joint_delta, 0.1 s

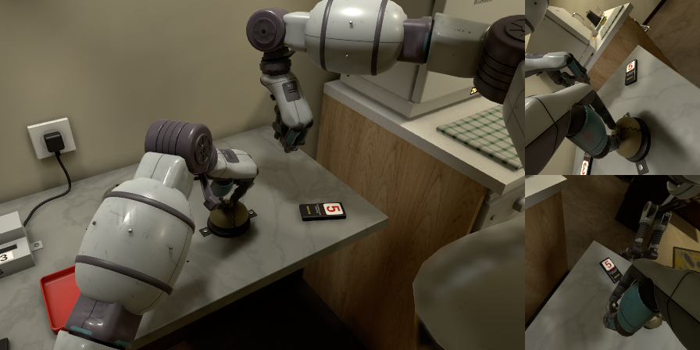R joints -27 122 61 82 115 -101 -138, 740 -497 128, 32 -14 -94, -88 33 -34, 10, tips 21 36 153, 23 77 155, 9 55 79. L joints 99 1 -55 86 64 -74 -38, 742 -307 69, 34 -12 -93, 19 98 -6, 4, tips 21 -42 152, 24 -77 154, 9 -56 80. Torso joints 289. Camera 243 200 640, 51 -64 -58, -77 -64 2

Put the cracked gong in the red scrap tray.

R500500500500500500500490t501507499i501493498m500500500 L512497507499506490505496t502489497i501507498m500500500
